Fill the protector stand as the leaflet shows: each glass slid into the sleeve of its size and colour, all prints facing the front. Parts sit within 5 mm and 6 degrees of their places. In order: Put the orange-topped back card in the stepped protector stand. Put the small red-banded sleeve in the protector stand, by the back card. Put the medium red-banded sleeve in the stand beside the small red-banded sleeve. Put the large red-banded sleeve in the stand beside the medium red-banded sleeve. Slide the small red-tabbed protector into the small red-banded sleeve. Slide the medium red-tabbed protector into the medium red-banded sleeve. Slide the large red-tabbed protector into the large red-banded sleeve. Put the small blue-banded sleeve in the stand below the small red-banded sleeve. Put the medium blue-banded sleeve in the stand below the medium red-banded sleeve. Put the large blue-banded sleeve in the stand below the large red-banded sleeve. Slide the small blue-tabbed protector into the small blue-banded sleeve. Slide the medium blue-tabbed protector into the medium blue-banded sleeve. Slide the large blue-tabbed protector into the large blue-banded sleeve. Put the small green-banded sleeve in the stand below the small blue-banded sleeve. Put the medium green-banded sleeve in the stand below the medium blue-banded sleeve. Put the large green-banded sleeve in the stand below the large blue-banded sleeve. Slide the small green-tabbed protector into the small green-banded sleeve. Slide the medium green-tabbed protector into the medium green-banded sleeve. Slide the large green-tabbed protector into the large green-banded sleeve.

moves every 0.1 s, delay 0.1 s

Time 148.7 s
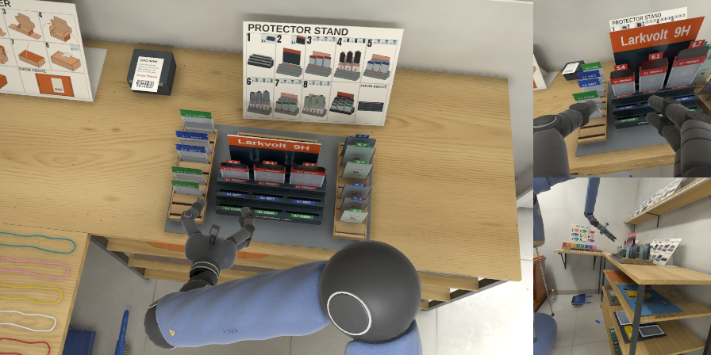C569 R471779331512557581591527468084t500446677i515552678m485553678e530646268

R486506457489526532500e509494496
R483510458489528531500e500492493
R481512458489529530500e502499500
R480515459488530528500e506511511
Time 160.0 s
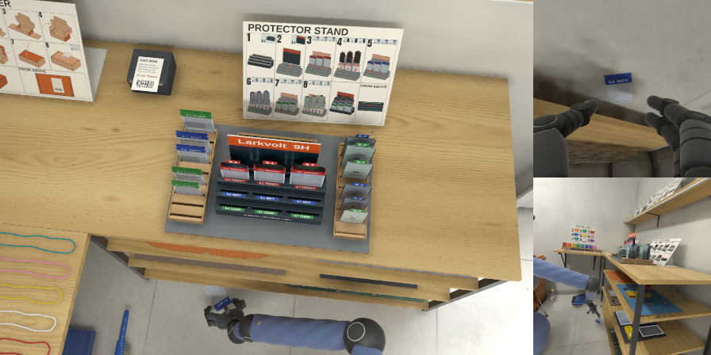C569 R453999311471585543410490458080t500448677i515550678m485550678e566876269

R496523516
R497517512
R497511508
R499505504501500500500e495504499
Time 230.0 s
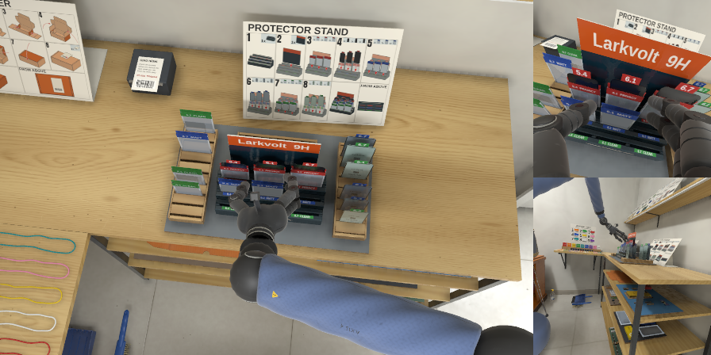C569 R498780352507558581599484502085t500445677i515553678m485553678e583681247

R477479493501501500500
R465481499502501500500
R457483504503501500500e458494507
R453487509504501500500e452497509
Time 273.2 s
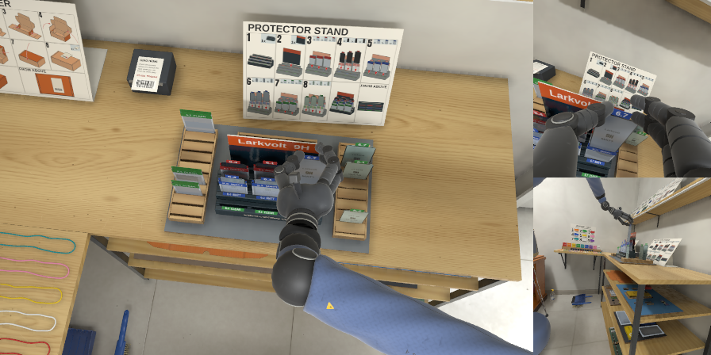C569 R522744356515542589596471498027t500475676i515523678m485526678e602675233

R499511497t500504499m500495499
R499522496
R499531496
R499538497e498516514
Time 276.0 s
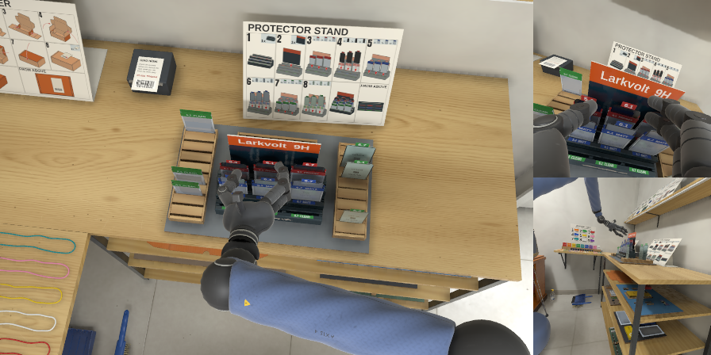C569 R488768355514543589597477496082t500447677i515552678m485551679e568682251

R446508505501500502500e450509514
R446511505501500503500e442500505
R448515505501500503500e443502504
R450518505501500502500e449514509
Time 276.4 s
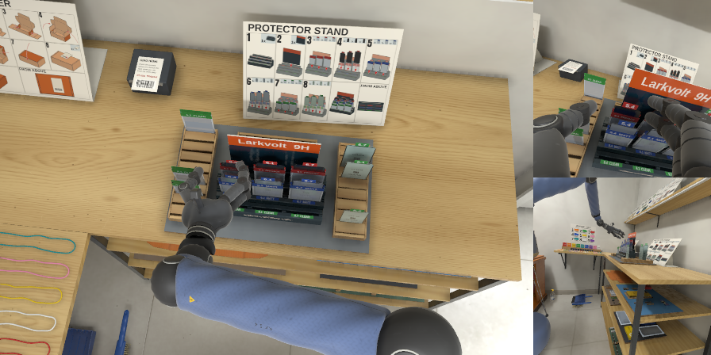C569 R465773358513542590598480495082t500447677i515552678m485551679e544683254

R455526506501500502500e457524513
R461532507500500503500
R469533506
R477532504501500501500
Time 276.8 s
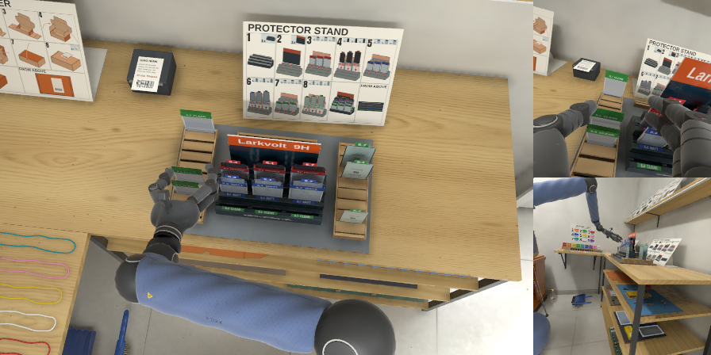C569 R448786362513543589598483494082t500447677i515552678m485551679e528693259

R487525501
R496515499
R500507498
hold
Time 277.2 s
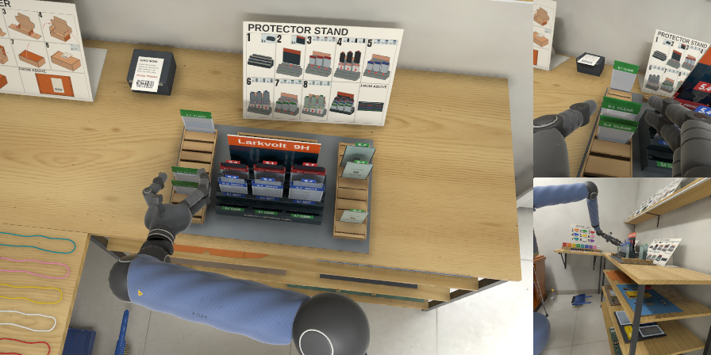C569 R445794362513542590598484494082t500447677i515552678m485551679e523699262

hold
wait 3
R500499499
hold
hold
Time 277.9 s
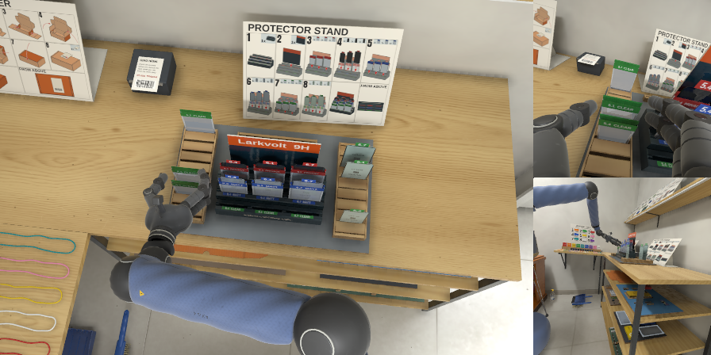C569 R445794362513542590598484494082t500447677i515552678m485551679e523699262

hold
R499502498
R499507497500500501500t500503499i500497500m500498499
R499511498
R499512499m500498500
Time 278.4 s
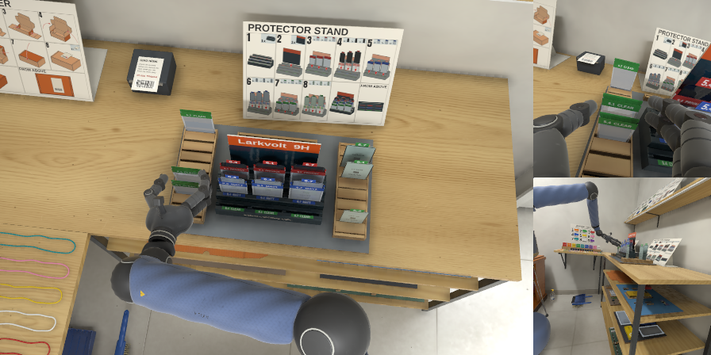C569 R445796362512542590599485494079t500448677i515551678m485550678e523700263

R499511498t500503500i500497500m500498500
R499508498t500500501i500499500m500499500
R499504499
R499500499t500499500
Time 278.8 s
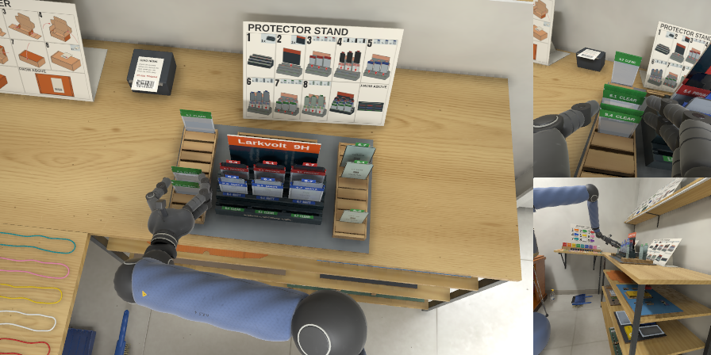C569 R445801362512542590599485494075t500450677i515548678m485548678e522703264

Rm500501500
Rt500504500i500496500m500496500
Rt500505500i500495500m500495500
Rt500505500i500495500
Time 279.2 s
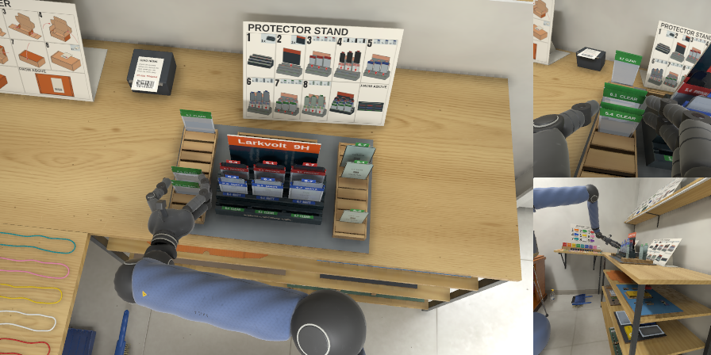C569 R445801362512542590599485494070t500453677i515546678m485546678e522703264

Rt500502500i500498500m500498500
Rt500505499i500497500m500496500
hold
Rt500505500i500497500m500495500
Rt500505500i500497500m500494500
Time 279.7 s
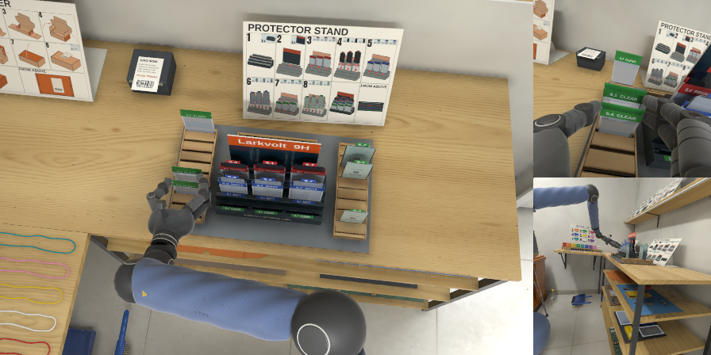C569 R445801362512542590599485494066t500455676i515542678m485545678e523703264

hold
Rm500494499
Rt500503499m500495499
R499497499t500502500i500501500
R499491499t500501500i500502500m500496500
R499483499
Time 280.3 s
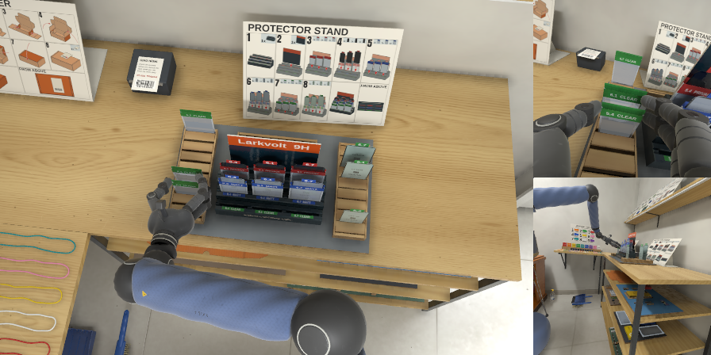C569 R445800362512542590599485494065t500455677i515540678m485545678e523702263

R499474499
R501468498t500503499i500499500m500495499
R508465493t500504499
R517465488e520476490
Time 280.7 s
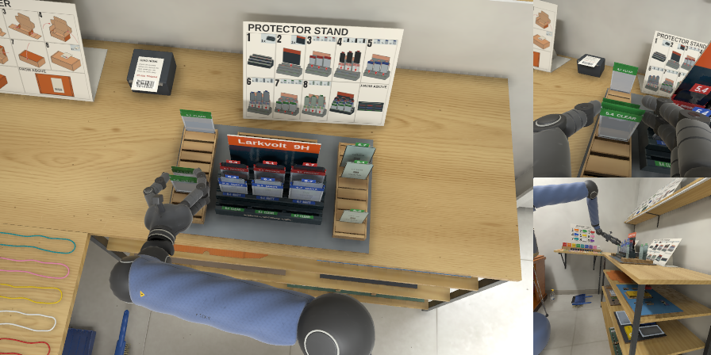C569 R446788361512542590599485494065t500455676i515541678m485545678e526695260

R528471485
R535478483
R542490484t500503500
R545502487
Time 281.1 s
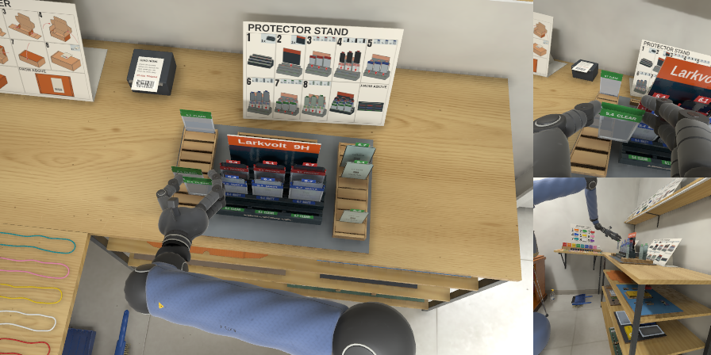C569 R461779354512542590599485494065t500455676i515540678m485545678e541685256

R542513491499501499500
R533518493m500496500
R518518496e511507504
R505513498
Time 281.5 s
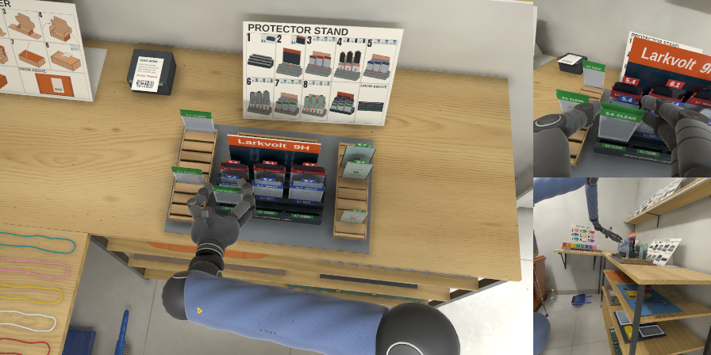C569 R475786351512543590599484494065t500455677i515540678m485545678e552686257

R499506498
Ri500501500
R499499499
Rt500502500
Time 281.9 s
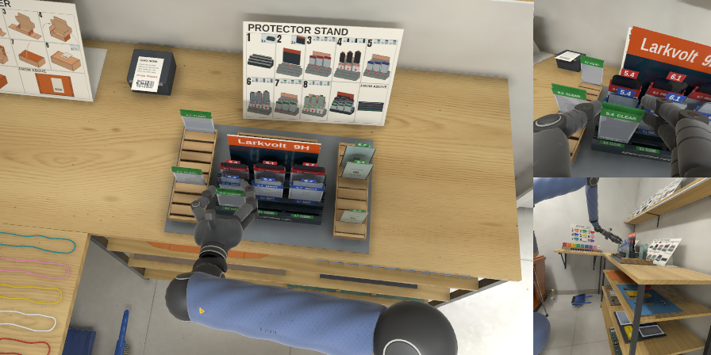C569 R476787351513543590599484494065t500455677i515541678m485545678e551687257

hold
Rt500503500m500495500
Ri500499500
R498499499m500495499
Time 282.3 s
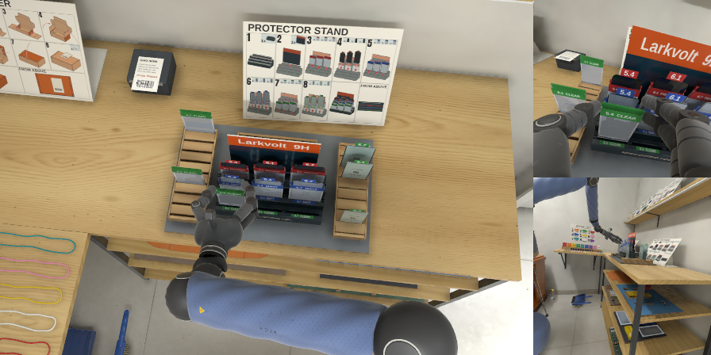C569 R475788351513543589599484494065t500455677i515541678m485545679e551687257

hold
Rm500496499
Ri500501500
R499498498
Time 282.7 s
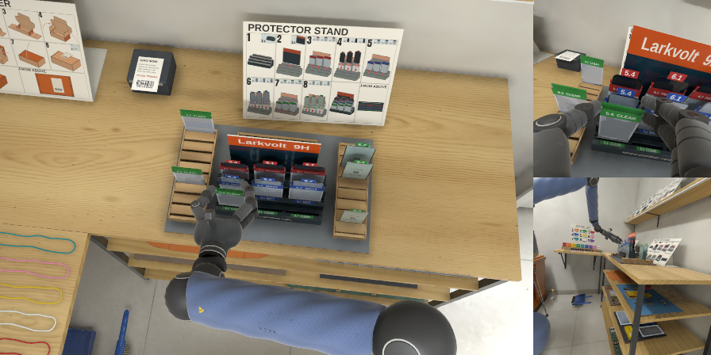C569 R475788351513543589599484494065t500455677i515540678m485545678e551687257

hold
R499500499
R499501499500499500500
R500502499m500495500
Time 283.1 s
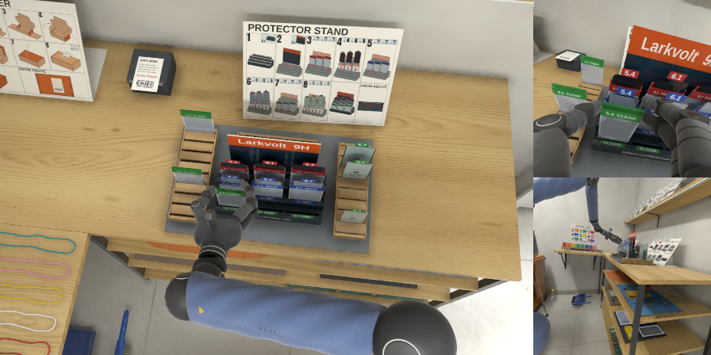C569 R475788351512543590599484494065t500455677i515541678m485545678e551687257

R500502499
R500502499
R499501499
R499502499
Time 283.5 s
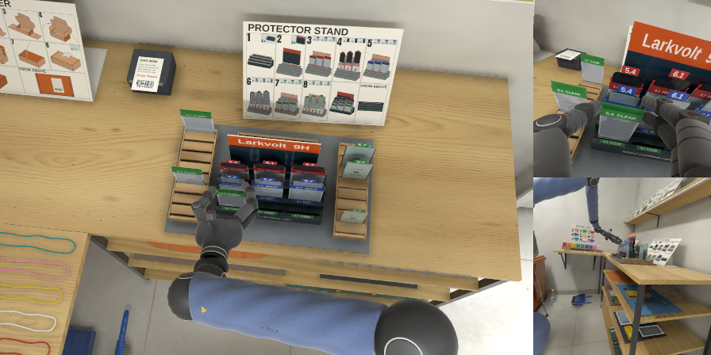C569 R476789351512543590599484495065t500455677i515541678m485545678e552688258

R499504499
R499505499
R499503499
hold
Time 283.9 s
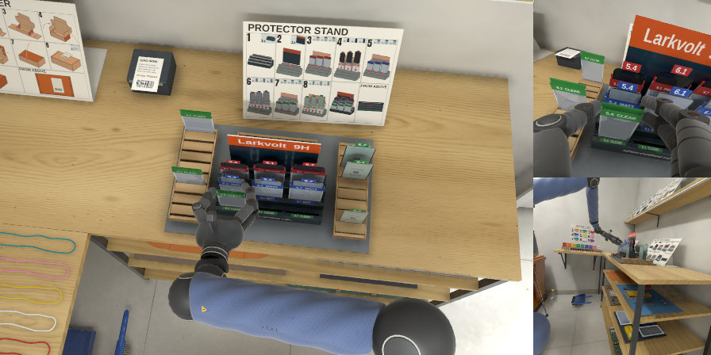C569 R476792352512543590599484494065t500455677i515541678m485545678e551689259

hold
hold
R499499499
hold
R500499499m500496499
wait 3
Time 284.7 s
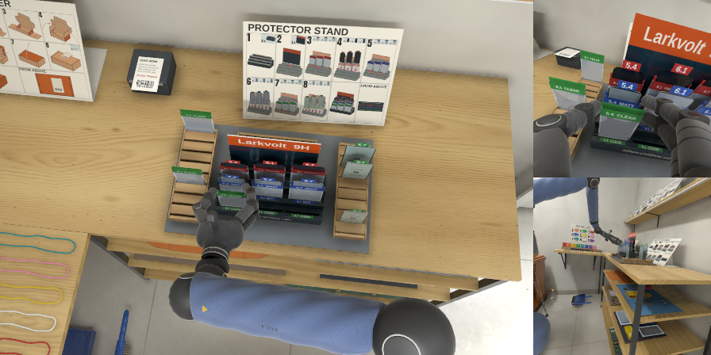C569 R476792352512543590599484495065t500455677i515541678m485545678e552690259

R499502499m500495500
R499506499i500499500
R499512499
R499515499
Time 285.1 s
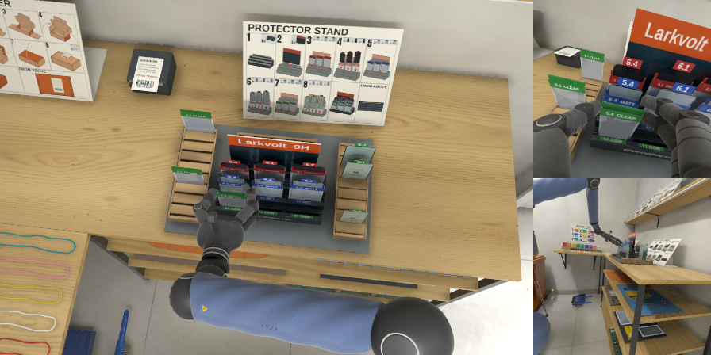C569 R476795352512543590599484494065t500455677i515541678m485545678e551691260

R499514499
R499509499t500502500m500497500
R499504498t500501500m500499500
Rt500499500i500501500m500501500
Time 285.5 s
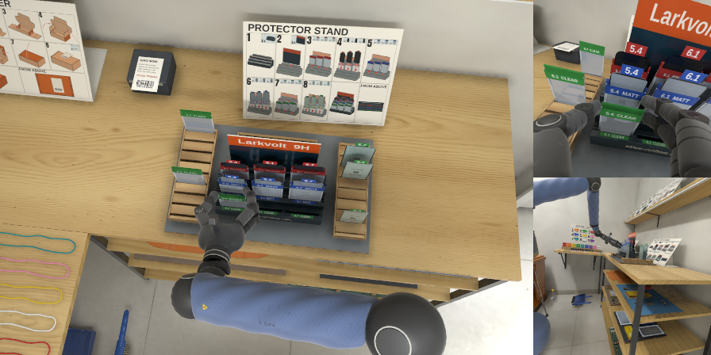C569 R476800352512543590599484494066t500455677i515540678m485545678e550694261

Rt500498500i500503500m500502500
Rt500496500i500504500m500503500
Rt500495500i500505500m500505500
Rt500497500i500506500m500503500
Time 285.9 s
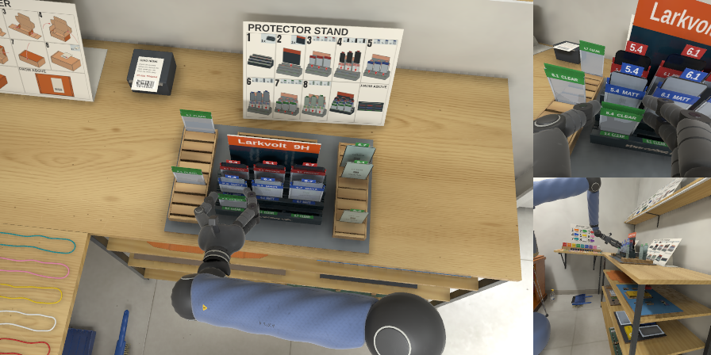C569 R476800351512543590599484495072t500451677i515544678m485548678e550694261

Ri500505500m500501500
R498498499
hold
hold
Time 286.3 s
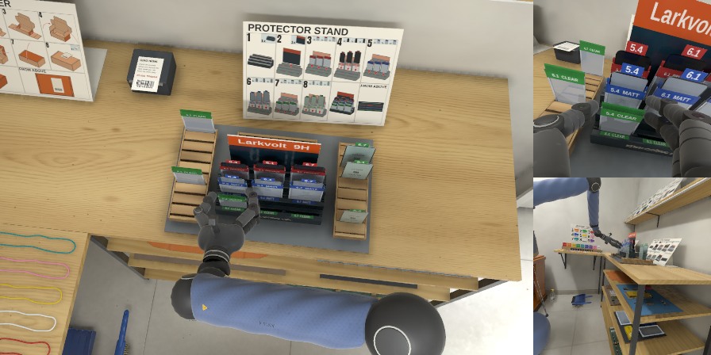C569 R476800352512543590599484495077t500450677i515548678m485549678e550694261

hold
hold
R499493496
R499487493
